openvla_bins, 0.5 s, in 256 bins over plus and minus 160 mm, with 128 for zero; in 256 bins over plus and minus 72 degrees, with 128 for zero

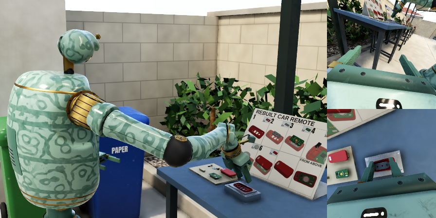R 306 260 1384, 41 82 41, 48 19 -86, 41. L -268 280 1847, 86 18 -47, -50 18 -85, 110. Base. Camera 1476, 1 -98 -20

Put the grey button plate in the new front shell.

129 136 125 128 128 128 93 128 128 128 128 128 128 255 128 128 128
